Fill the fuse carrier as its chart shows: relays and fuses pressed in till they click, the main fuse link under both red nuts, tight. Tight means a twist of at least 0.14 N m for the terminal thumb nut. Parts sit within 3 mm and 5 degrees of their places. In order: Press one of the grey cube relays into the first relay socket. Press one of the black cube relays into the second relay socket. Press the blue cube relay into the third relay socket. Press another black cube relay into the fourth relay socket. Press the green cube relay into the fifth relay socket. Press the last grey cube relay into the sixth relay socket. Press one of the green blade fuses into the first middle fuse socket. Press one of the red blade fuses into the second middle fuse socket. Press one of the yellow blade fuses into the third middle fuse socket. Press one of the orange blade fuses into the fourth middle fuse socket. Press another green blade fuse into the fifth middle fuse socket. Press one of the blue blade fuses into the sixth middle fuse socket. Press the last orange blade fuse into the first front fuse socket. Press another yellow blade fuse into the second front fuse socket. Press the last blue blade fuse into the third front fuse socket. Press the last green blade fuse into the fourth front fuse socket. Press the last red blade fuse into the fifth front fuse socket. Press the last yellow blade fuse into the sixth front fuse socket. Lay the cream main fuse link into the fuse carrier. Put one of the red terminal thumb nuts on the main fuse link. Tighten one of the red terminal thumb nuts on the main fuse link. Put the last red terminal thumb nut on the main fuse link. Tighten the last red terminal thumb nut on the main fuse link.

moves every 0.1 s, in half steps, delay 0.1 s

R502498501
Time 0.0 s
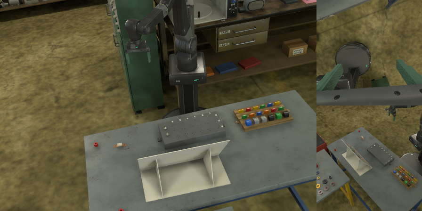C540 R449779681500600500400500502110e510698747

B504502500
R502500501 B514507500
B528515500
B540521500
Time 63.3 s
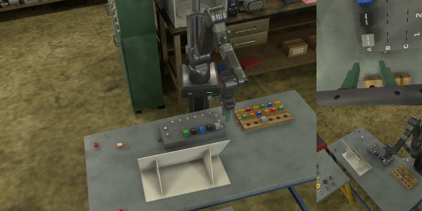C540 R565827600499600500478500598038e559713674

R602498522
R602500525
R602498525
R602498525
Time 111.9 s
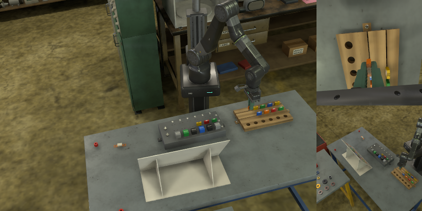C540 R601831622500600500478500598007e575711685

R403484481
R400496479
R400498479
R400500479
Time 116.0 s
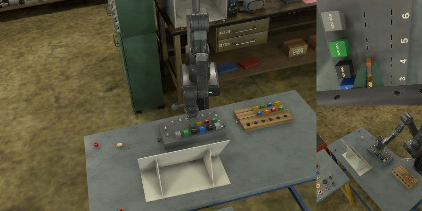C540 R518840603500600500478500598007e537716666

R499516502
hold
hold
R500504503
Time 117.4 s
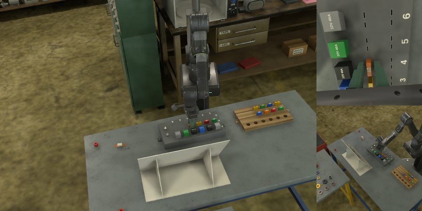C540 R518840603500600500478500598019e537716666

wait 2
R502478501
R507456505
R528440512
R554442521
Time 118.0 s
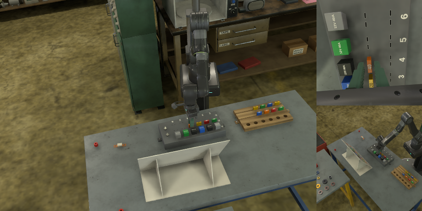C540 R518836603500600500478500598019e538714669

R578460528
R595482532
R601496537
R603498538
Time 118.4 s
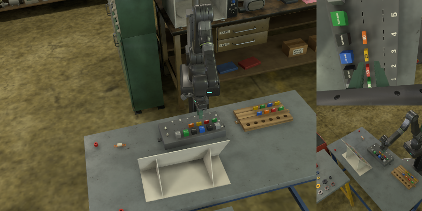C540 R533828608499600500478500598019e545709678

R601498537
R601498537
R601500537
R601498537
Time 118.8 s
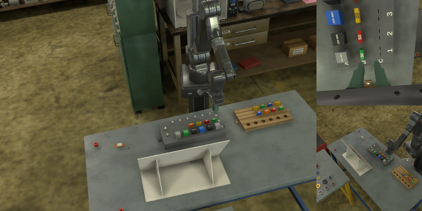C540 R553828615499600500478500598019e553706684

R601500537
R601500537
R601500537
R601498537
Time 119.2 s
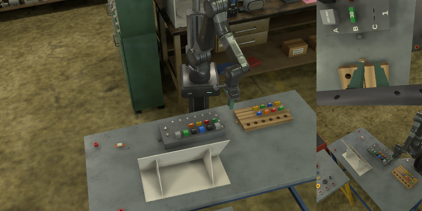C540 R577828624499600500478500598019e562705689

R600498536
R600498536
R600500536
R601502534
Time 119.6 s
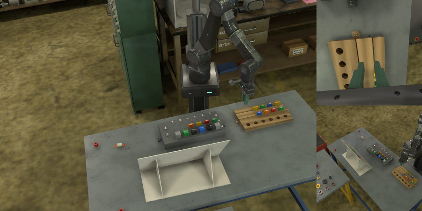C540 R597827630499600500478500598019e570706693

R601508534
R592522533
R563542525
R534554514
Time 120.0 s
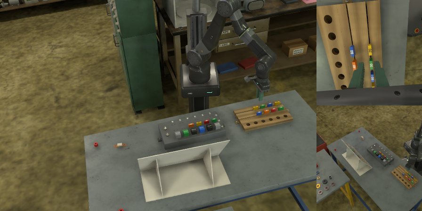C540 R621830639499600500478500598019e581709695

R511548505
R502532501
R497516500
hold
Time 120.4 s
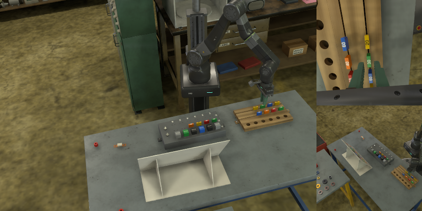C540 R626839640499600500478500598019e587714692

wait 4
R497498500
hold
hold
hold
R497510500
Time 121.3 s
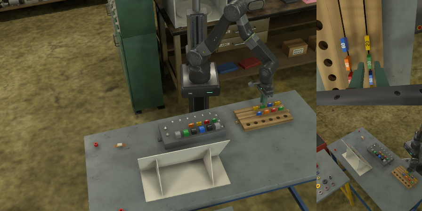C540 R625841640500600500478500598019e588714691

R497520500
R497524500
R499522502
R499520502
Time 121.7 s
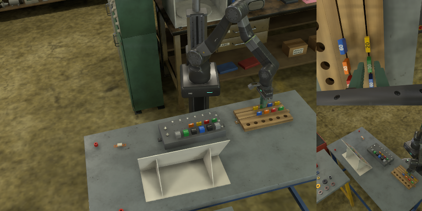C540 R625845640499600500478500598019e589716690

R499518502
hold
R496502502
R496498502501500498480
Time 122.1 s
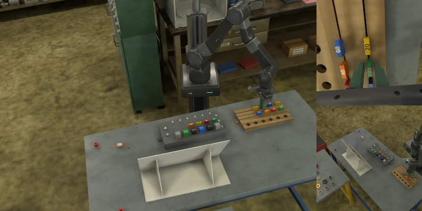C540 R625848640499600500478500598019e591718688

hold
hold
hold
hold
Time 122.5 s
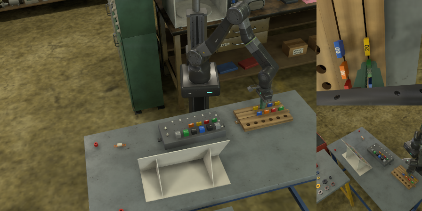C540 R625848640500600500478500598007e591717688

hold
R499482502
R499460502
R497436500
R490422498
R462424488
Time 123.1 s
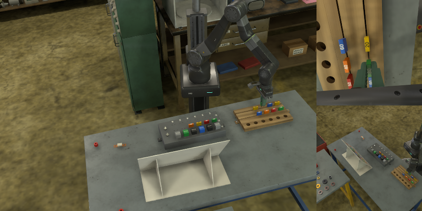C540 R625840640500600500478500598007e587714691

R429440480
R403466471
R394486467499500502500
R392498466
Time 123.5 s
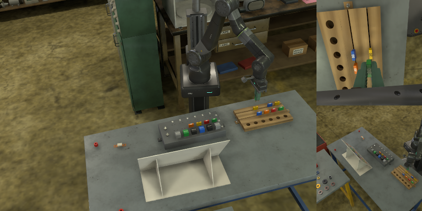C540 R612828636501600500478500598007e575707695

R392500466
R390498465
R390498465
R392500466
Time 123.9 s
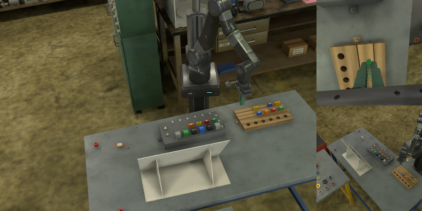C540 R589827628500600500478500598007e566706692

R392500466
R390500465
R390500465
R392498466
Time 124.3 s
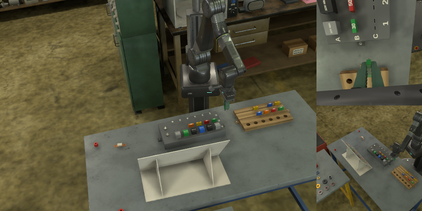C540 R569827621500600500478500598007e557705687

R392498466
R391500468
R392500466
R392500466
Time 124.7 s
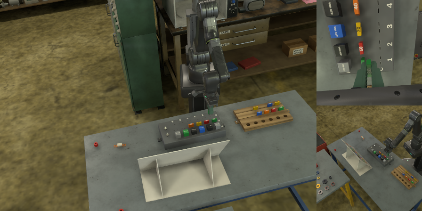C540 R546827614500600500478500598007e548707682

R392500466
R392502466
R398508468
R418522474
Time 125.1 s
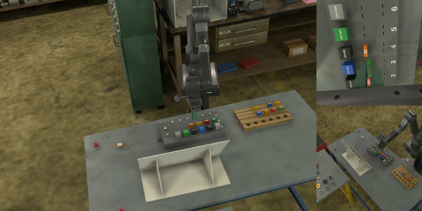C540 R520828605500600500478500598007e538711674

R441534483
R470536491
R491528499
R500514503
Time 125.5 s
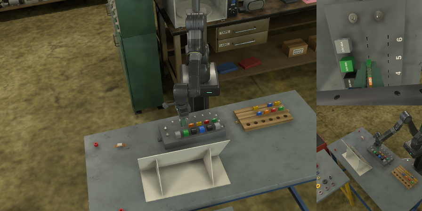C540 R506834600500600500478500598007e532716667

hold
hold
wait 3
R503498502
hold
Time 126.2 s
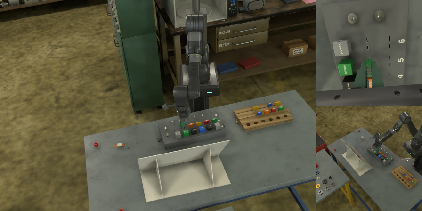C540 R506836600500600500478500598007e532717666

hold
hold
R502502501
R502506501
R502508501
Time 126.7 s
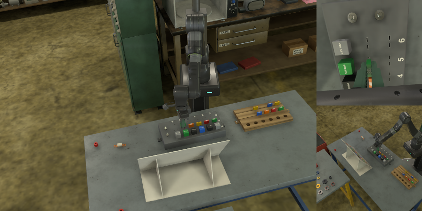C540 R506836600500600500478500598007e532717666

R500506503
R500506503
R500506503
hold
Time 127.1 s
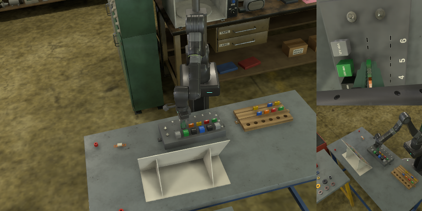C540 R507838600500600500478500598007e532717665

hold
R502502501
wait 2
R500506503
R500512503
